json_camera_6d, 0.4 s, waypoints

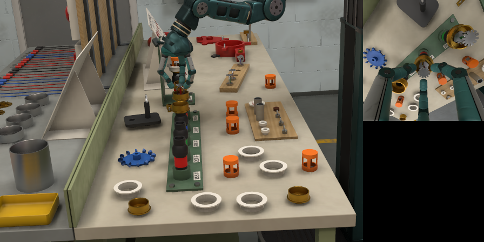R -6 -119 1731, 7 93 35, 95 -17 26, 36, tips 0 -26 152, 23 13 152, -23 13 152. Base. Camera 668, -7 -93 -35
{"arm": {"position": [-0.006, -0.119, 1.731], "rotation": [-0.299, -0.320, 0.899, 0.952, -0.167, 0.258], "gripper": 0.036, "thumb": [0.000, -0.026, 0.152], "index": [0.023, 0.013, 0.152], "middle": [-0.023, 0.013, 0.152]}, "base": [0.000, 0.000, 0.000]}

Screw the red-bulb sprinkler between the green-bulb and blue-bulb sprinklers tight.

{"arm": {"position": [-0.005, -0.117, 1.733], "rotation": [-0.299, -0.321, 0.899, 0.952, -0.167, 0.257], "gripper": 0.036, "thumb": [0.000, -0.026, 0.152], "index": [0.023, 0.013, 0.152], "middle": [-0.023, 0.014, 0.152]}, "base": [0.000, 0.000, 0.000]}
